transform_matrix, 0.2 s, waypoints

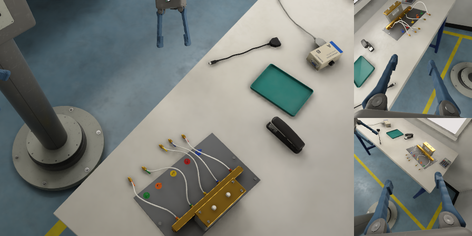R 425 -91 367, 58 54 -61, 80 -53 28, 124. L 483 465 170, 61 -46 -65, -77 -53 -35, 89. Camera 1066 -107 1133, -33 34 -88, 69 73 3
right matrix: 0.171 0.798 0.579 0.425 0.648 -0.533 0.544 -0.091 0.742 0.282 -0.608 0.367; gripper: 0.124
left matrix: 0.181 -0.770 0.612 0.483 -0.714 -0.531 -0.457 0.465 0.677 -0.354 -0.645 0.170; gripper: 0.089

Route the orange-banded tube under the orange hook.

right matrix: 0.170 0.798 0.579 0.425 0.647 -0.533 0.545 -0.091 0.743 0.282 -0.607 0.367
left matrix: 0.355 -0.684 0.637 0.549 -0.579 -0.696 -0.424 0.391 0.734 -0.218 -0.643 0.186; gripper: 0.027
